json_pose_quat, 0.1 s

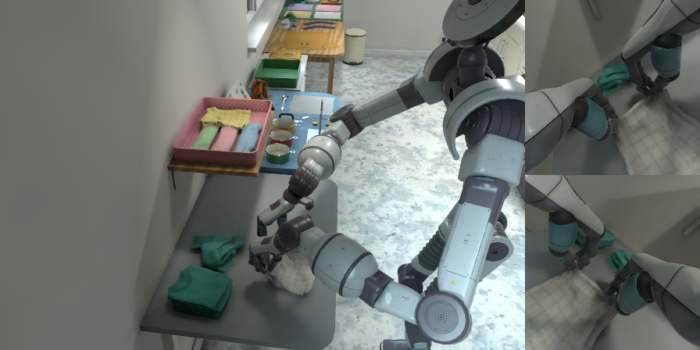R 610 107 814, -5 9 -100, 97 26 -3, 0, tips 22 54 151, 30 70 155, 6 65 153. L 611 231 813, -5 -9 -99, -97 24 3, 0, tips 22 -52 151, 28 -70 154, 6 -66 153. Base. Camera 456 1285 1892, 13 -82 -56, -99 -15 -1
{"right": {"position": [0.610, 0.107, 0.814], "rotation": [0.046, -0.609, -0.792, -0.019], "gripper": 0.000, "thumb": [0.022, 0.054, 0.151], "index": [0.030, 0.070, 0.155], "middle": [0.006, 0.065, 0.153]}, "left": {"position": [0.611, 0.231, 0.813], "rotation": [0.047, 0.616, -0.786, 0.017], "gripper": 0.000, "thumb": [0.022, -0.052, 0.151], "index": [0.028, -0.070, 0.154], "middle": [0.006, -0.066, 0.153]}, "base": [0.000, 0.000, 0.000]}

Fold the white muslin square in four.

{"right": {"position": [0.603, 0.108, 0.830], "rotation": [0.042, -0.605, -0.794, -0.028], "thumb": [0.025, 0.078, 0.140], "index": [0.029, 0.049, 0.146], "middle": [0.007, 0.059, 0.149]}, "left": {"position": [0.605, 0.232, 0.828], "rotation": [0.046, 0.613, -0.789, 0.023], "thumb": [0.025, -0.077, 0.140], "index": [0.029, -0.051, 0.146], "middle": [0.006, -0.059, 0.149]}}
